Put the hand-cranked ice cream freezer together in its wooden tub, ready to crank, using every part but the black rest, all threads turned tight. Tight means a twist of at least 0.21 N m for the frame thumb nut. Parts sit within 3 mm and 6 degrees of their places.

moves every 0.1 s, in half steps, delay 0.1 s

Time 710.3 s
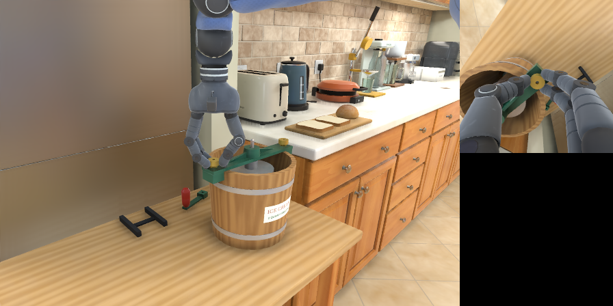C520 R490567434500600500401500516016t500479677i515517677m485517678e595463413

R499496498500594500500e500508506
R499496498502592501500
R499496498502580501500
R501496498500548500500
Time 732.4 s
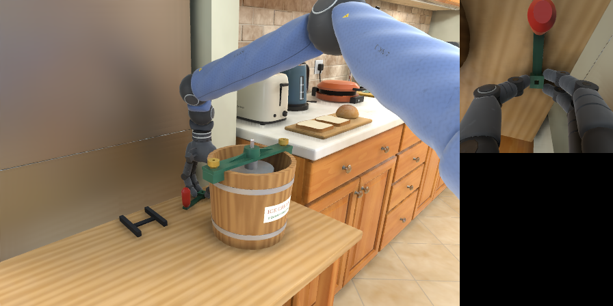C520 R476621502500600500413500549020t500479676i515521678m485522678e552493428

R503482497i500480493m500481493
R503462497
R503438497
R501416498
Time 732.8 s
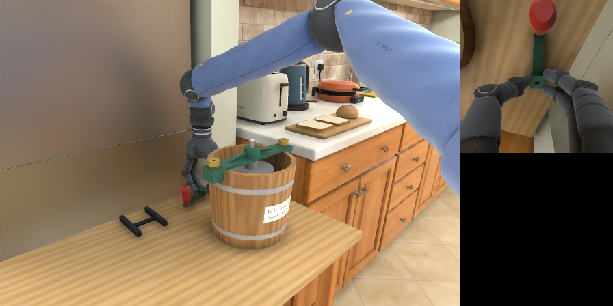C520 R477615502500600500413500549020t500479676i515521678m485522678e553489427

R501402498
R499396498
R501394498501494498500e476454475
R501392498501486498500e468450471
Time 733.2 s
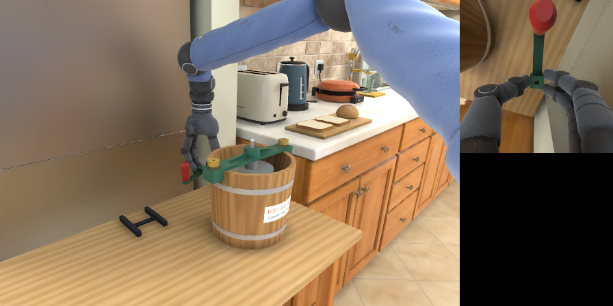C520 R477596502500600500413500549019t500479676i515521678m485522678e554481424

R501394498498464499500e465450468
R501398498498432499500e459446460
R503400495500410500500
R507398487500402500500
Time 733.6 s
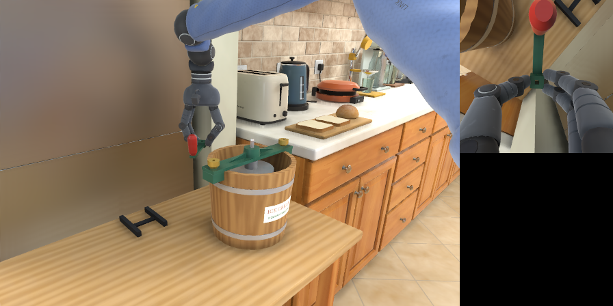C520 R477575502500600500401500513019t500479676i515521678m485522678e550467416

R519408474498400499500
R538430450498400499500
R555450434500402500500
R561460425500402500500
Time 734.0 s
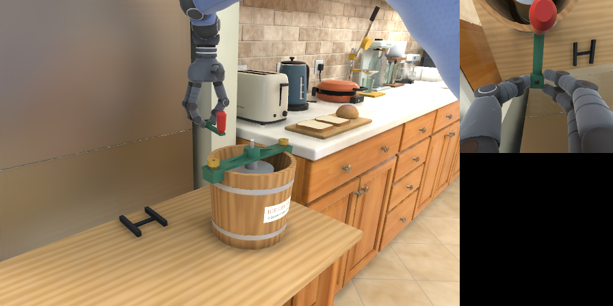C520 R484557493500600500424500434019t500479676i515521678m485522678e556446401

R562466421498400499500
R561472419498400499500e538434435
R560476421498400499500e541444440
R560478423498404499500e554462459
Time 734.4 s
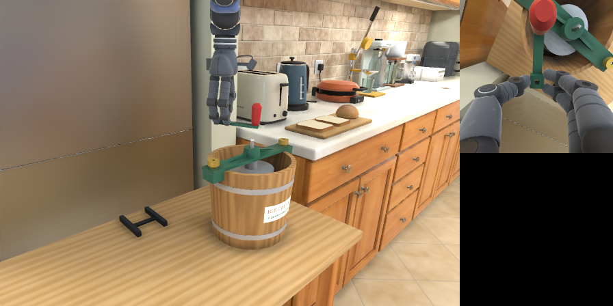C520 R496552478500600501481501402019t500479676i515521678m485522678e565433389

R559484427498408499500e568480477
R556490430498412499500e580498494
R550498437498418499500e584514510
R538506450499434498500e571524523
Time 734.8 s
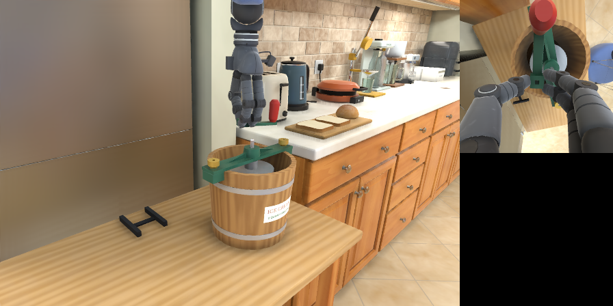C520 R508550463499600500548501412019t500479676i515521678m485522678e583426381

R524512465499452498500e548528529
R509508482499476498500e519520524
hold
hold
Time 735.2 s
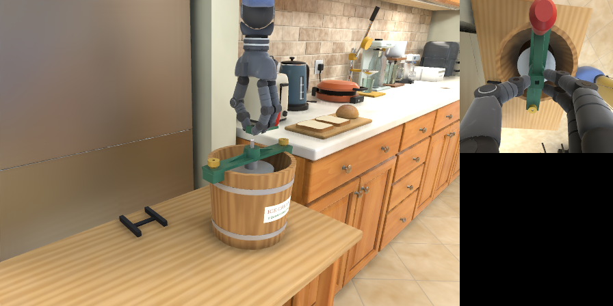C520 R513552457500600500571500430019t500479676i515521678m485522678e596430384

hold
hold
hold
R502498499
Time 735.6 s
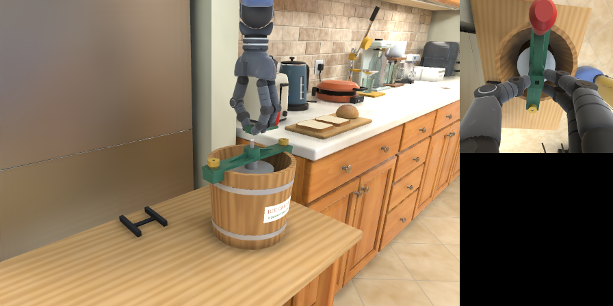C520 R513552457500600500571500430019t500479676i515521678m485522678e595430384

R502502499e505518520
R501504498502502501500e511526528
R501506498502504501500e511526528
R501506496e508524525
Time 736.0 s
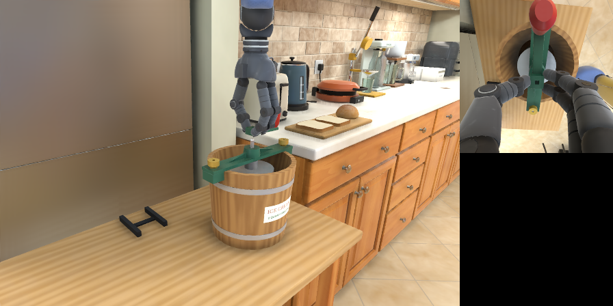C520 R513553457500600500570500429019t500479676i515521678m485522678e597433387

R501504496e505524526
R501504496i500479492e505526526
R501506498e505526526
R501508498e506526524
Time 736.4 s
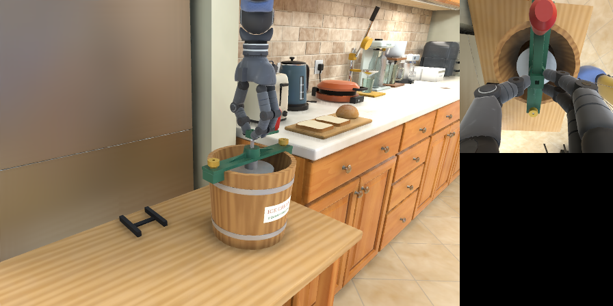C520 R513556457500600500570500428019t500479676i515521678m485522678e601438392

R501506496e506526524
R501494496e495502505
Re488494499
hold
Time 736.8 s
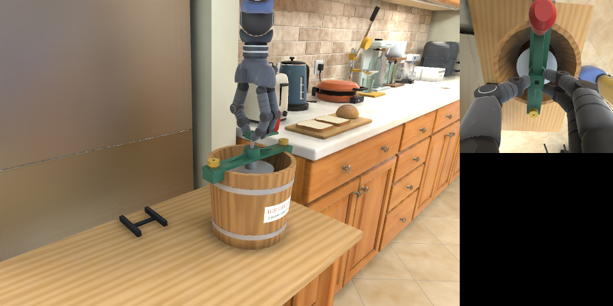C520 R513556457500600500570500428019t500479676i515521678m485522677e602440393

hold
hold
hold
R501488496e498508508
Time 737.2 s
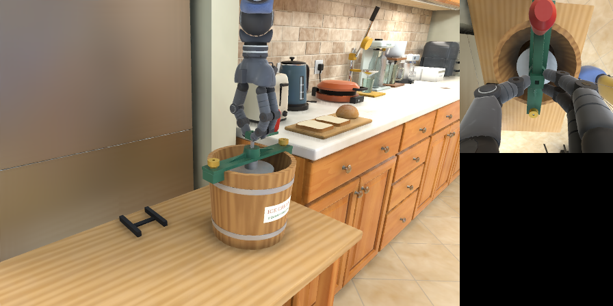C520 R513556457500600500570500428019t500479676i515521678m485522677e601439393

R501480496e502510509
hold
R501490496
hold
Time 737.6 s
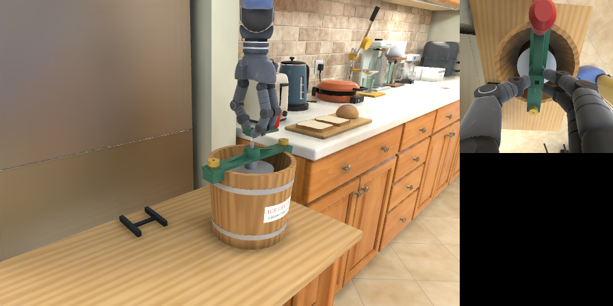C520 R513554457500600500570500428019t500479676i515521678m485522677e602440393

R501496498
hold
R501498496
R501500496
